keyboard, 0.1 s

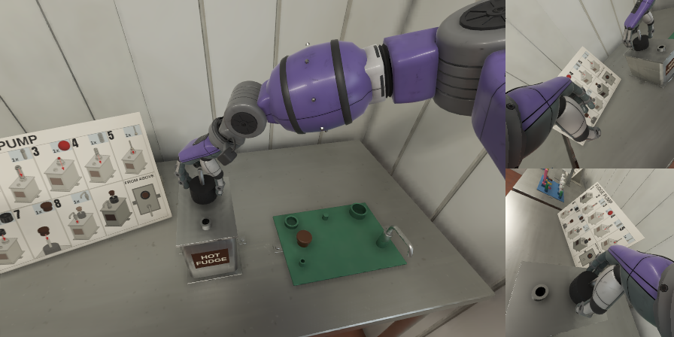R -110 384 380, 1 100 0, -94 0 35, 62, tips 15 8 124, 23 85 126, 7 85 126, -10 40 66. L -418 282 172, -1 100 0, -12 0 -99, 37, tips 15 -21 125, 24 -73 125, 6 -73 126, -10 -40 66. Base. Head -17 41. Camera 1416, 0 66 75, 100 0 0

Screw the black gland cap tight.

R> r1 q8
